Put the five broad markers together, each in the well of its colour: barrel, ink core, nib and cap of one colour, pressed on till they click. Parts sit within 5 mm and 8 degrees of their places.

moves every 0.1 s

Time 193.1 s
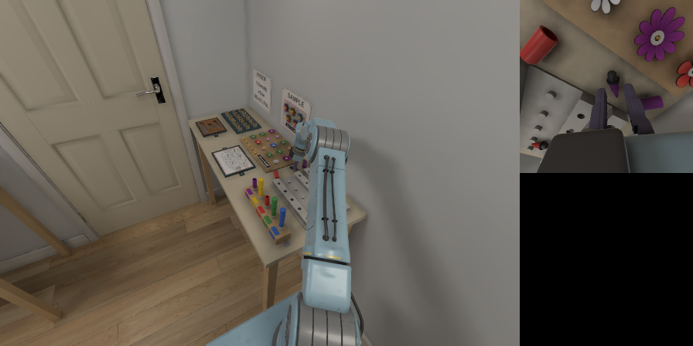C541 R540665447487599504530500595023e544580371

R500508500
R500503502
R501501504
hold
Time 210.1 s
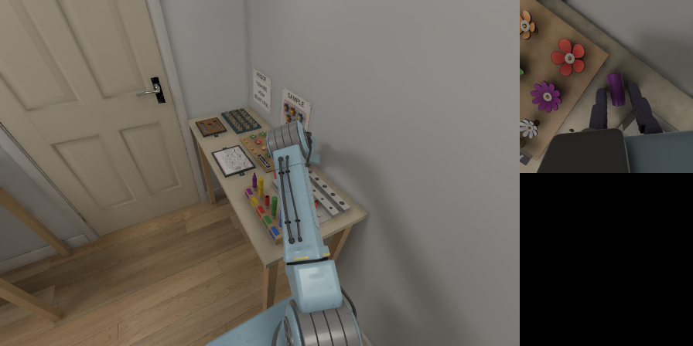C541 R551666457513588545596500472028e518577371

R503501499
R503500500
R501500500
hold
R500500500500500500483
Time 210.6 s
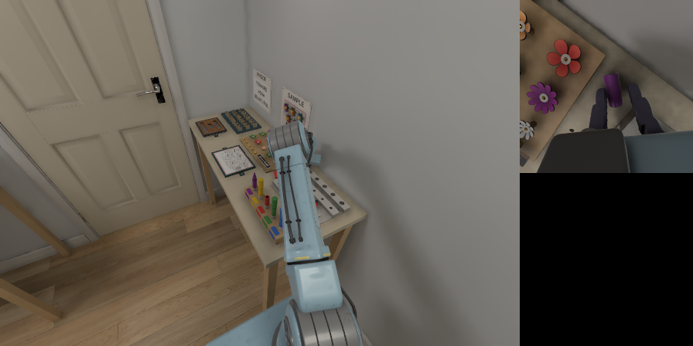C541 R552666457514588545596500472028e519577371

hold
R500500500
hold
hold
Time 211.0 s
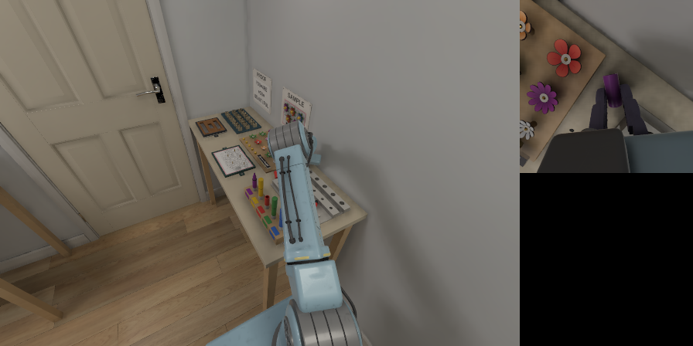C541 R552666457514588545596500472018e519577371

hold
hold
R500500500500500500490
hold
hold
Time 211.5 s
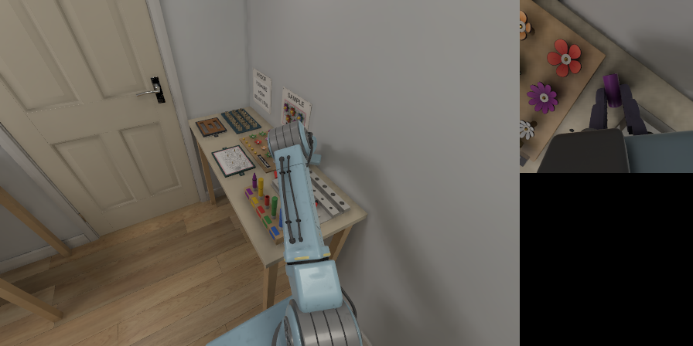C541 R552666457514588545596500472018e519577371

hold
hold
R498493498
R495487496498501501500
R491482491494504502500
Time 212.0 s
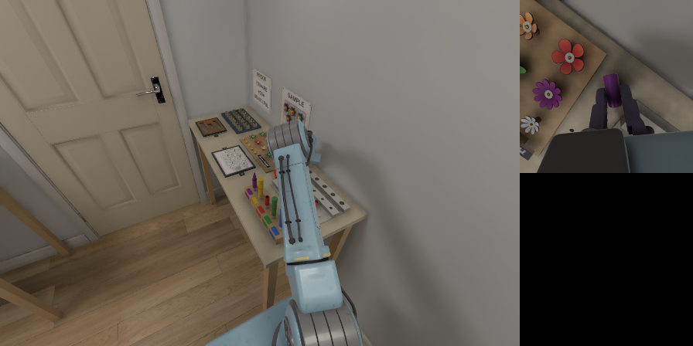C541 R551663456513589544596500471018e518575370

R487481486490506503500
R481479479486510505500
R477478474482513508500
R472477470479514510500
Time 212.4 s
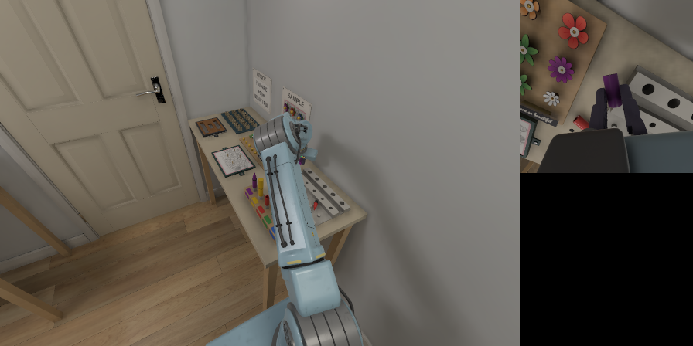C541 R543655448511596525591501458018e510571367

R471477468478515511500
R468476467478516513500
R467477466478516515500
R466477465479516518500
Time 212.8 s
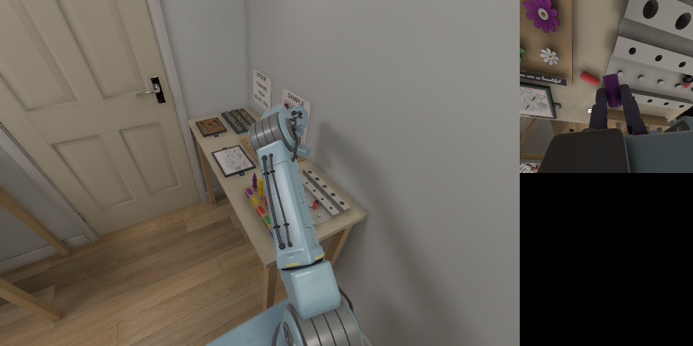C541 R530644434494600493579500438018e508567364

R465477466480516519500e506489495
R465477467481516520500e505488494
R463477467481517521500
R464477468483517522500
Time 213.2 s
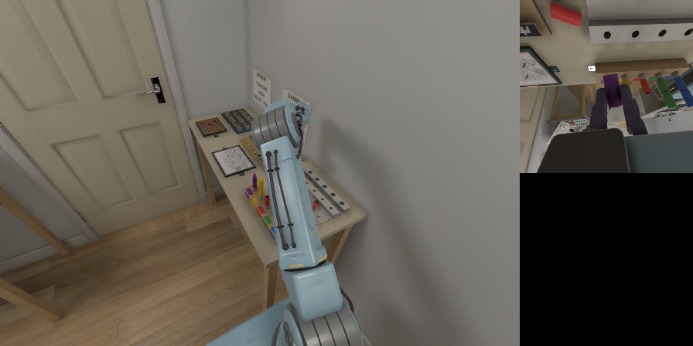C541 R515635420462588471561500421018e510562361

R464478469485516523500
R465480470487516524500
R468483472488515523500
R473488477491513520500
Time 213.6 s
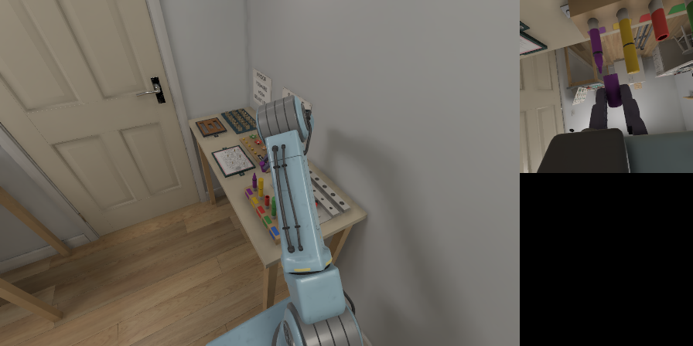C541 R500626407429564469540500408018e512553356

R479495482494510516500
R486501488496507512500
R492505493498504507500
R496505497499502503500
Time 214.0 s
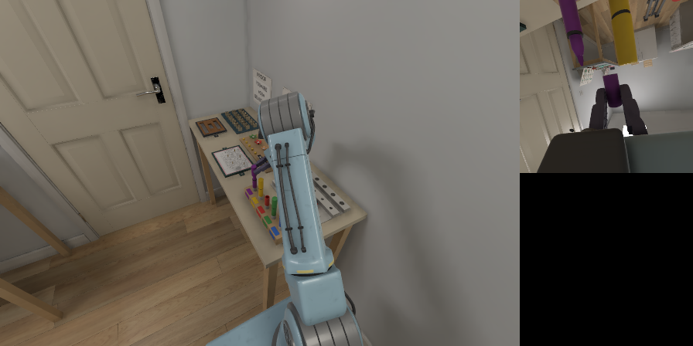C541 R493626401416548474529500404018e513551354

R498504498
hold
R500501500
hold
hold
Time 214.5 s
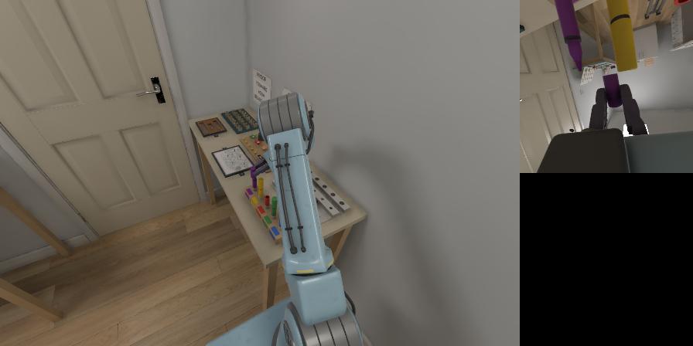C541 R493627401416547474529500404018e513552354

hold
R500501506
R501503513
R502505518
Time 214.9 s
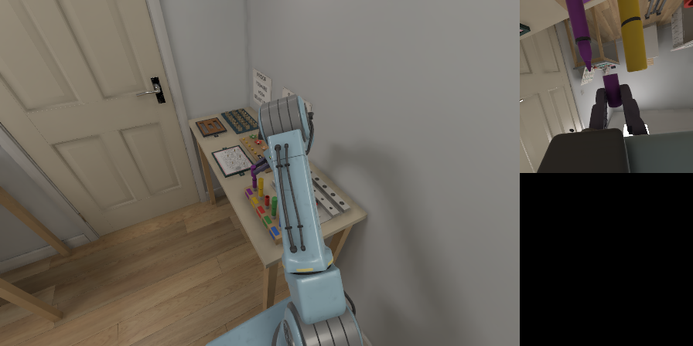C541 R493628404416547474529500404018e513553356

R502507520
R501511514e499516512
R501514507e497513509
R500513502
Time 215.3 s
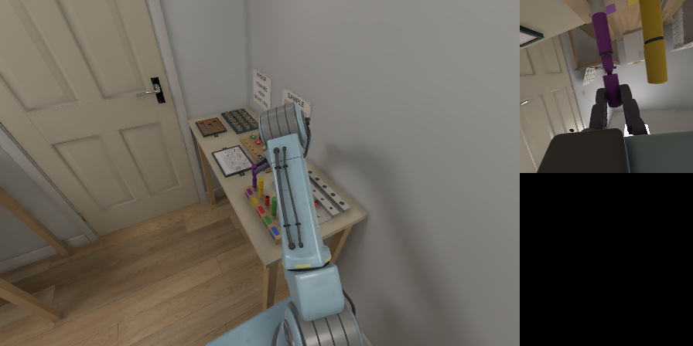C541 R494632409416547474529500404018e513560361

R500511500
R500509499
R500508500
R500507500
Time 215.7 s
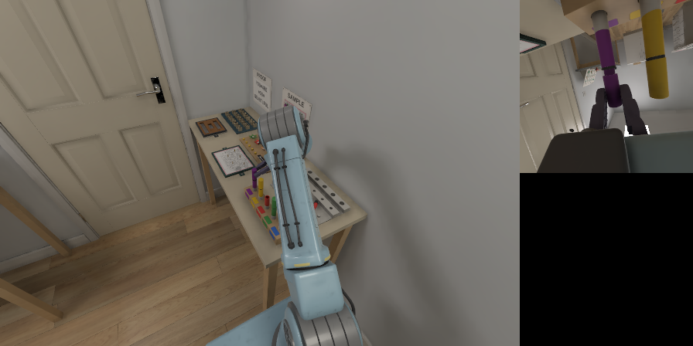C541 R494636409416547474529500404018e513562362

R500507500
R499507500
R499507500
R499511499
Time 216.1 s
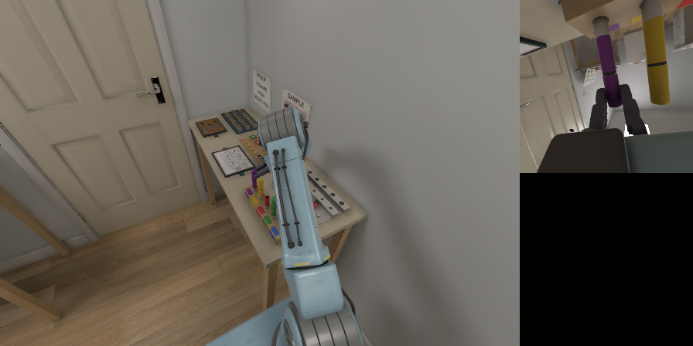C541 R493638410415546475529500404018e513563363

R498513499
R498513499
R498511499
R500505500
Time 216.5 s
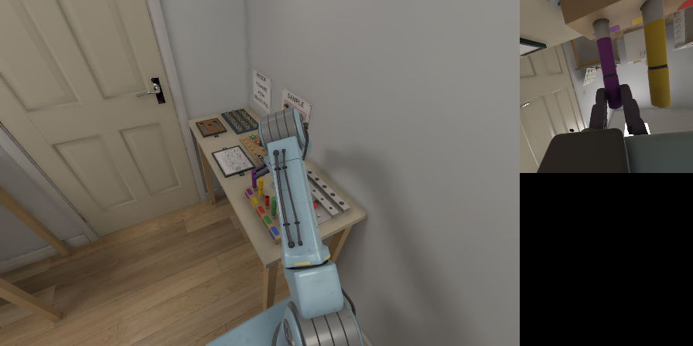C541 R493638410415546474529500404018e513564364

R501499500
R501495500
R501492500
R501494500
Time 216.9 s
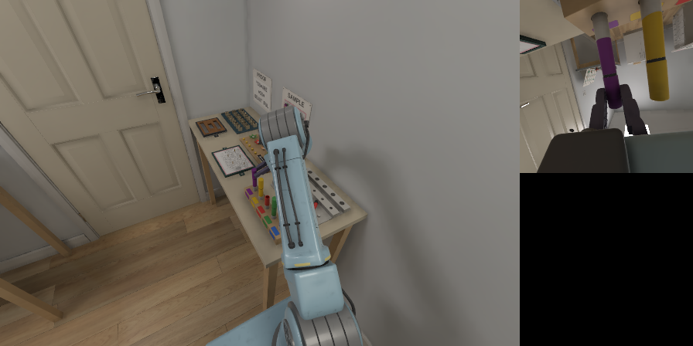C541 R493636409415547474529500404018e513562362

hold
hold
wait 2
R500504500
R500508500
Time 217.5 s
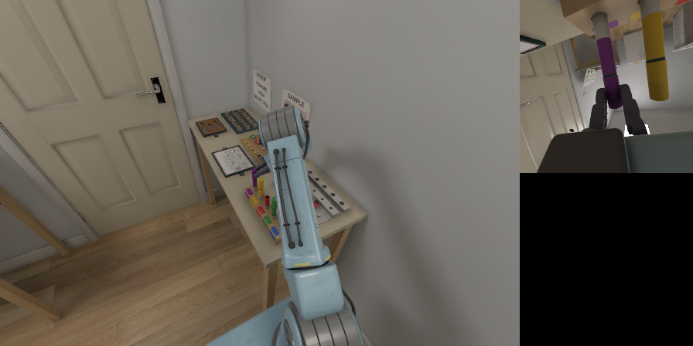C541 R493637409415547474529500404018e513562363

R500507500
R501503500500500500510
R501502500500500500508
R500501501
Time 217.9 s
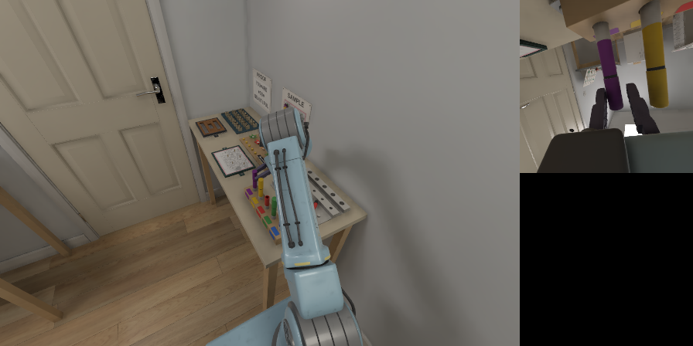C541 R494639409415546474529500404026e513564363

hold
R500499500
R504493502
R509487504
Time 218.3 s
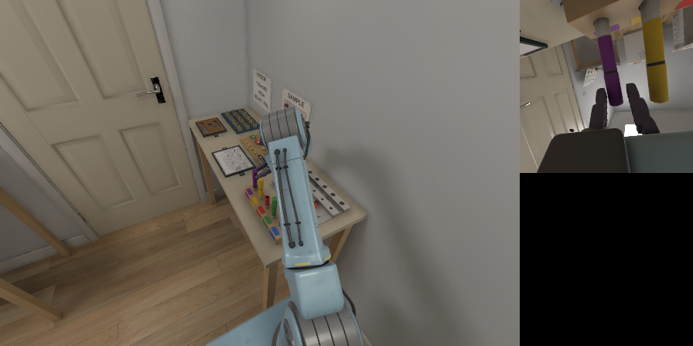C541 R495636410415547474529500404026e514563363

R512487504501499499500
R514491502501499496507
R519498498503497492500
R526506494506495487500
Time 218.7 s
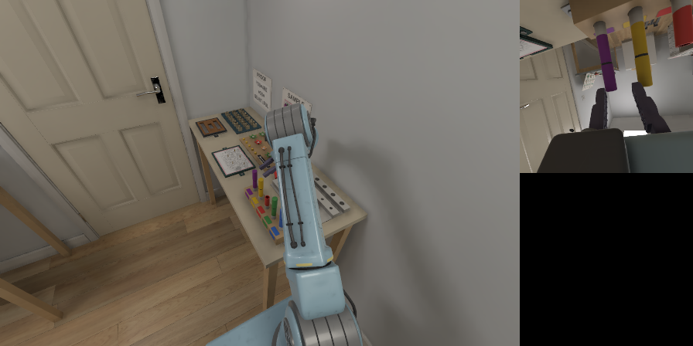C541 R502634410421555473532501405033e517560362

R534513491509494481500
R541517489511492476500e485491491
R546519487513491474500
R547520487514491473500
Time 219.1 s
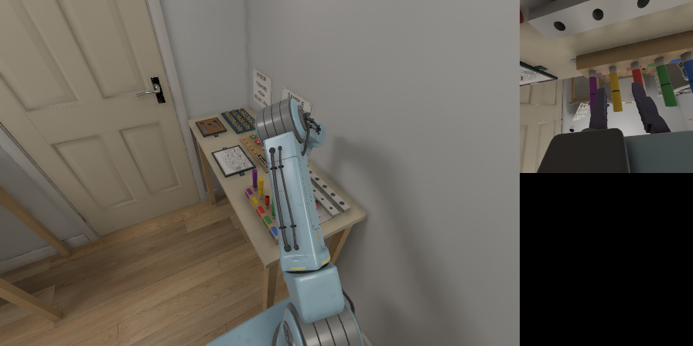C541 R520641405447582478544504410033e512556358

R548521488515492473500
R548521489516492473500
R547520489517492475500
R545519489517492477500
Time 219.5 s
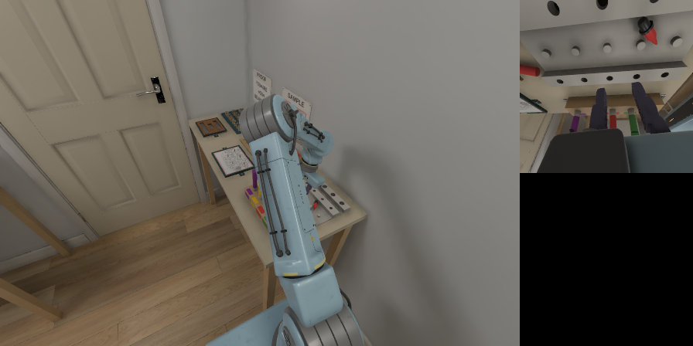C541 R540650400484599496556506418033e505553353

R537518492515494481500e488499495
R529515494512495485500
R520513496508497489500
R512510498505498494500
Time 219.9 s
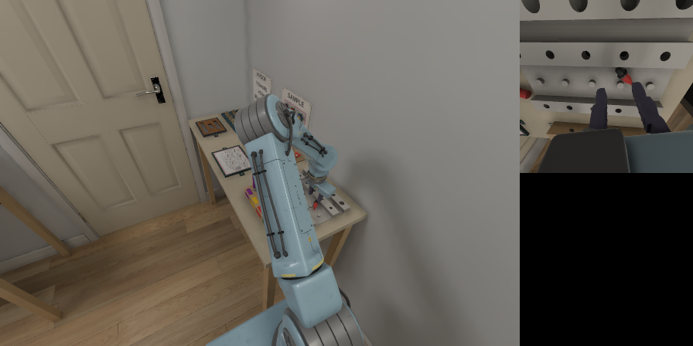C541 R551656398503599511563507422033e502553352

R506507499503499497500
R503504499502500498500
R501502499
hold
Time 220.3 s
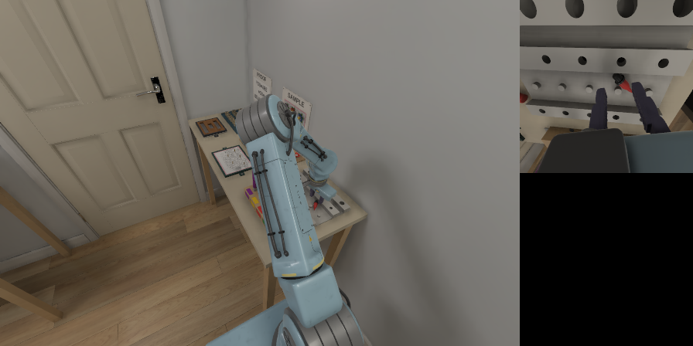C541 R553658397505599513564507423033e503553353

hold
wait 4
R499503496
R498505493500501500500
R498507494
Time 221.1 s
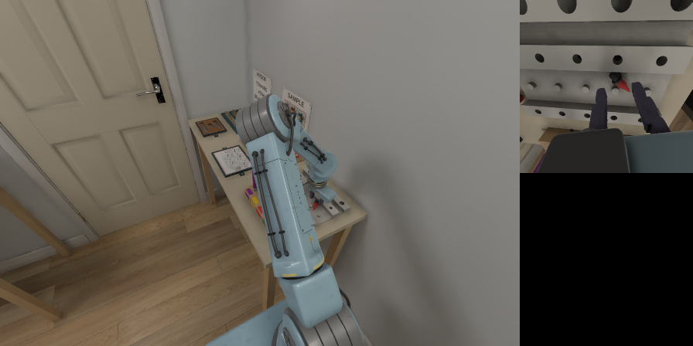C541 R552659396505599513563507423033e503553353

R499508497
R500510499
R500512499
R500510500
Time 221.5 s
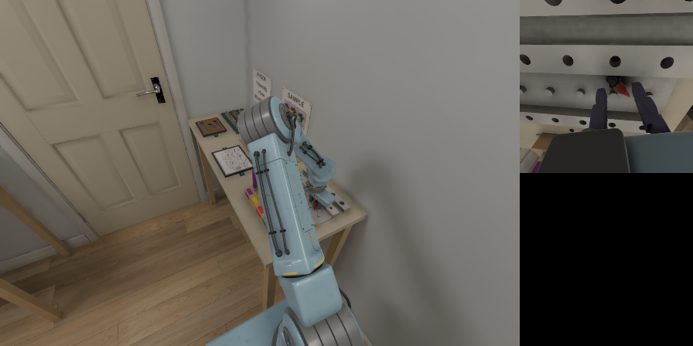C541 R552664395505599513563507422033e503554354

R500507500
R501504499
R502501497
hold
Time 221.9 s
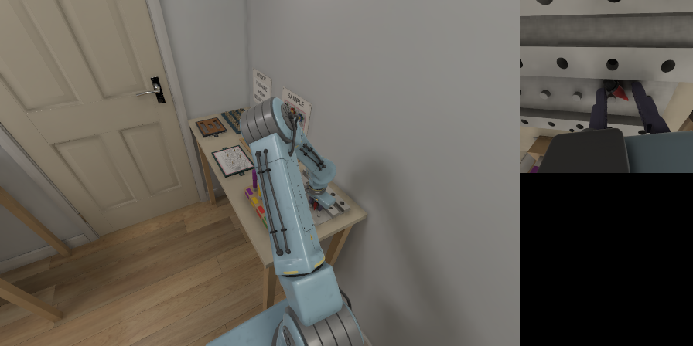C541 R553665394505599513563507423033e504555355

hold
R500500500500500500477
hold
hold
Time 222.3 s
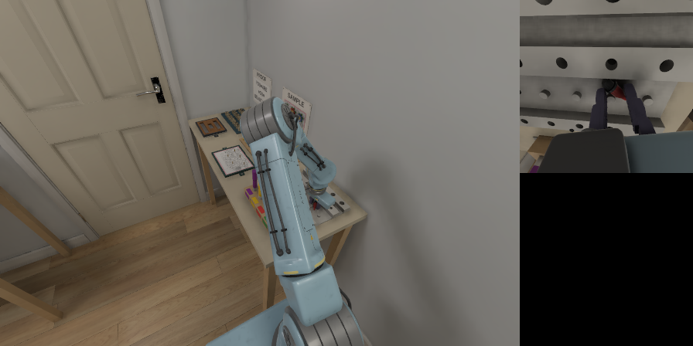C541 R553665394505599513563507423018e504555355

hold
hold
hold
hold
hold
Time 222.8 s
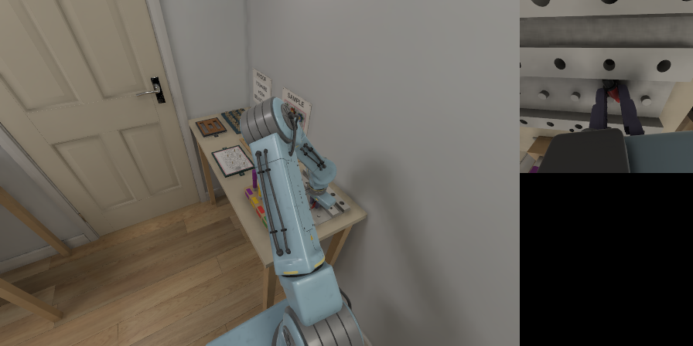C541 R553665394505599513562507422016e504555355

R499494502500500500490
R498488502500499500500
R495484504501495500500
R489483508502491501500
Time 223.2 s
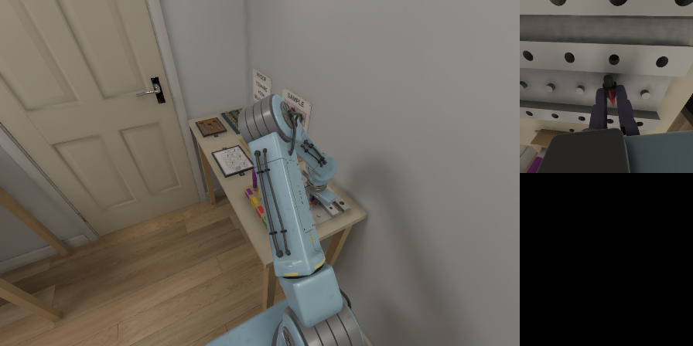C541 R552661395505599513566507425012e504553353

R484493509500485500497
R480496512500480500500
R475496515500475500500
R473496516500471500500e498498497
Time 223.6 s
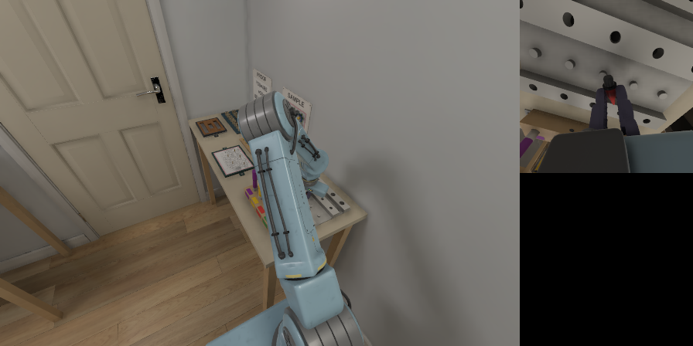C541 R542659401500599514587507451013e504550351

R471497516500469500500
R471498516500470500500
R472498517500471500500
R471498517500470500500
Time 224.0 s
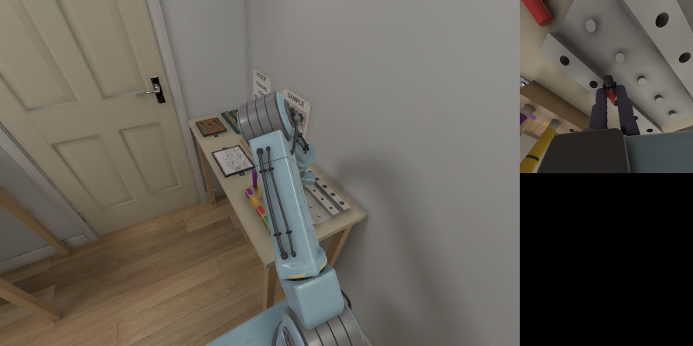C541 R530658408494599512600507494013e503550351

R470498516500469500500
R471498516500470500500
R471499516500470500500
R472500516500470500500
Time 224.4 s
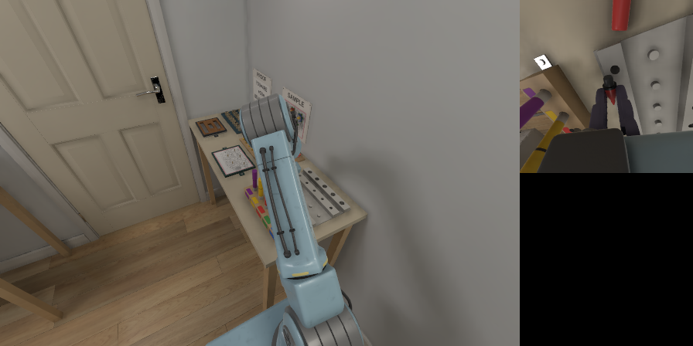C541 R517657415489599508592507539013e504552352

R472502516500470500500e497510508
R472503516500470500500
R472506515500471500500
R476508514500474500500
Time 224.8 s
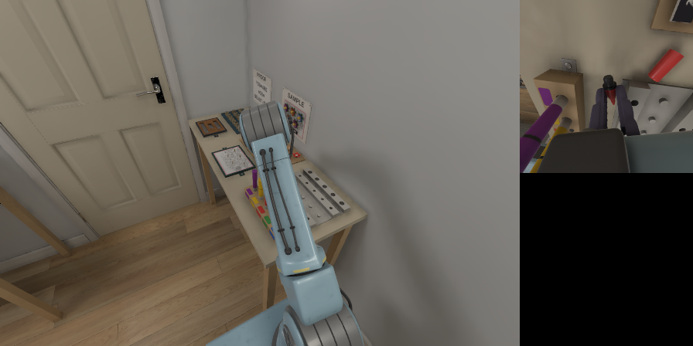C541 R505659421487599503566507575013e503557356

R480511511500480500500
R486514507500486501500
R493514504500492501500
R497512502
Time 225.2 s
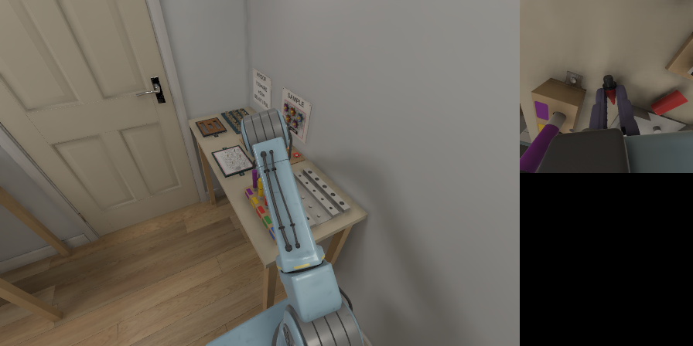C541 R500665424486599500551508586013e503563360

R499509500
R500505500501500500500
R501502500
hold
hold
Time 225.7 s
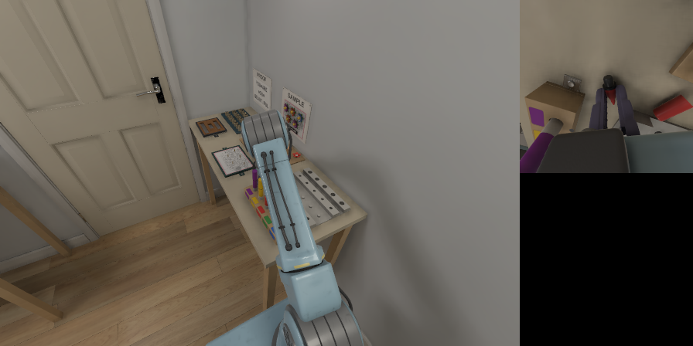C541 R500666424485599501551507586013e503564361

R500502500499500499510
R500502500499500499507
hold
R501499500
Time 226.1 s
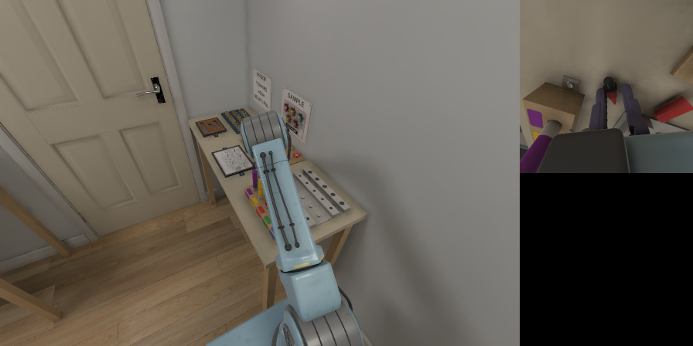C541 R500667424486599500551507586020e503565361

R500496500
R499491499
R498487498501499500500
R498487498502497500500
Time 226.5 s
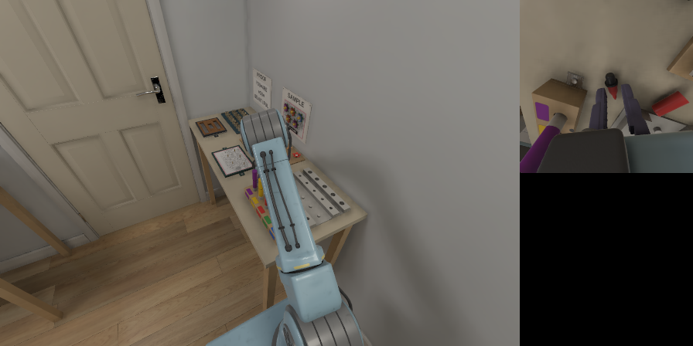C541 R500663424486599500551507586020e503562360

R497490499502494500506
R496493499503491499500
R496496499504490499500
R496497499503492499497
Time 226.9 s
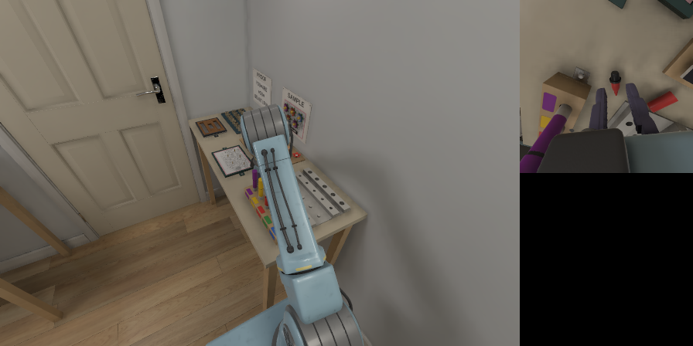C541 R498660423487599503540502592026e503559358

R498498499502496500500
R498500500501498500500
R500500500501498500500
hold
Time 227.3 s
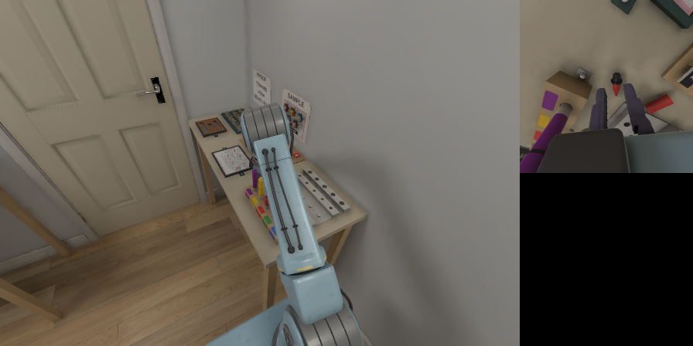C541 R498660423487599505535500594023e503558357

R500500500500500500500
hold
hold
hold
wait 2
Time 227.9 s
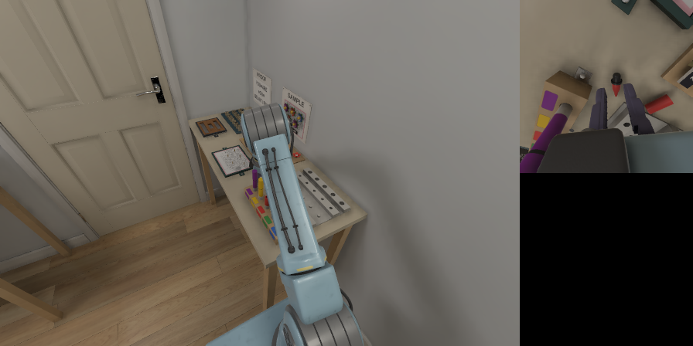C541 R498660423487599505535500594023e503558357

R502501500500504500500
R503502500500509500500e494501499
R504504500500512500500
R504507500500512500500
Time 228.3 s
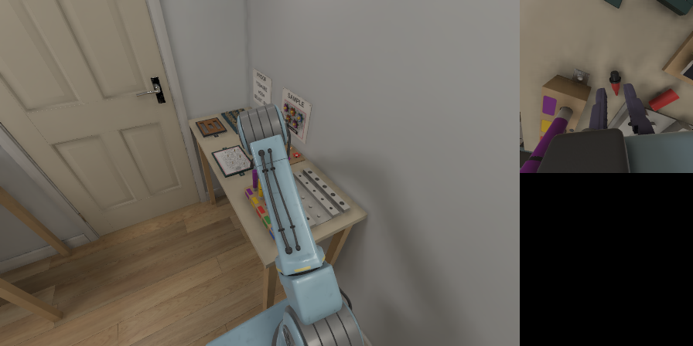C541 R499661423488599507547500588023e501559357

R504512500500508500500
R501515500
R500513500
R501509501
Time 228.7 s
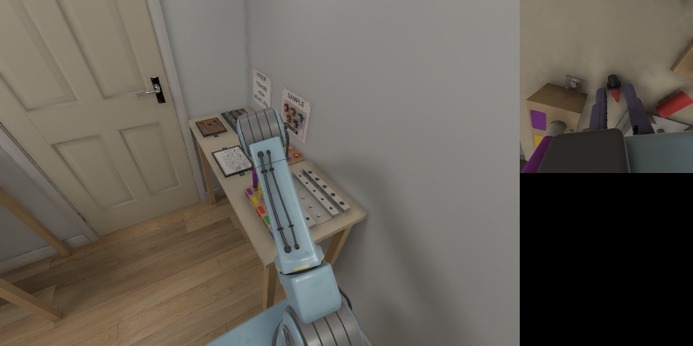C541 R499667423488599507552500586023e501561359

R502504502
R502501503
hold
hold
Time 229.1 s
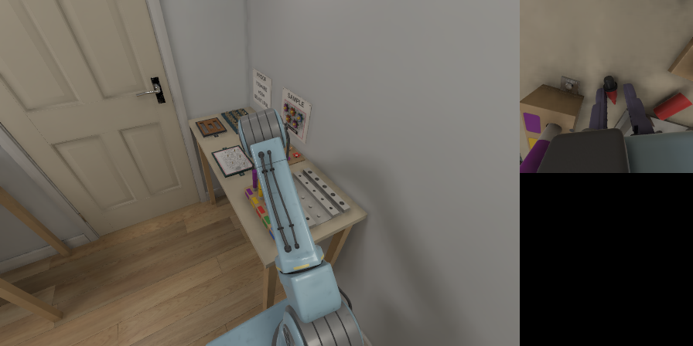C541 R500667424488599507552500586023e501562360

R500500500500500500485
hold
hold
hold
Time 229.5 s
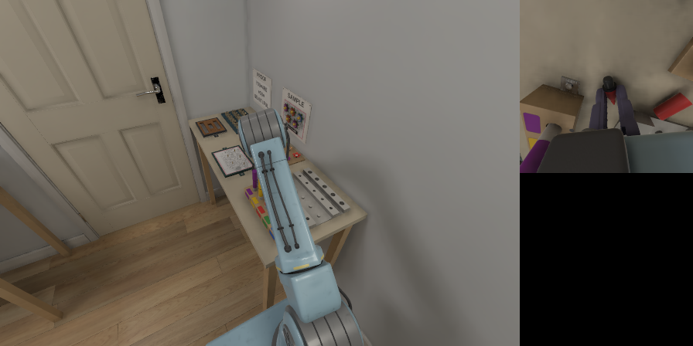C541 R500667424488599507552500586013e501562360

hold
hold
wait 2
R500492500
R500482500
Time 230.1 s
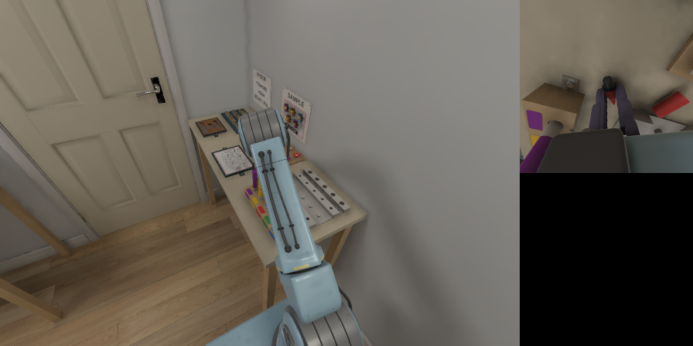C541 R500665424488599507552500586012e501562359

R500469498499499498500
R501461495498498496500
R502456491496497493500
R504455487493495489500e484484480
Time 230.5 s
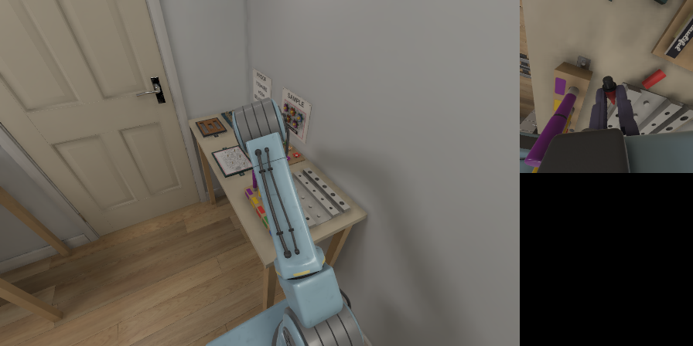C541 R501648421496600503549500587012e500554352

R505456482491493484500
R505460478490492480500
R507465476490491476500
R508471474489490474500
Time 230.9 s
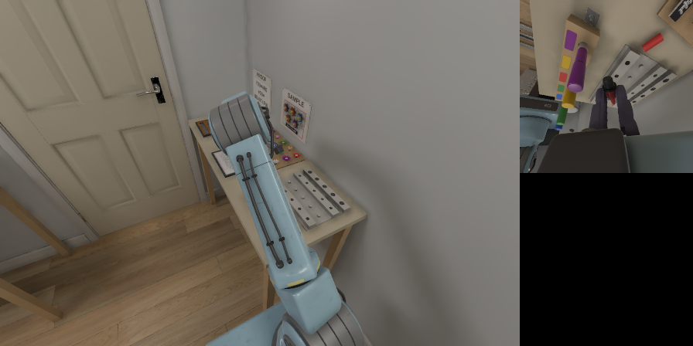C541 R504632412526596490537499593012e491549344

R507475472490489473500
R508479473491489472500
R507482474492489471500
R507485474493489471500
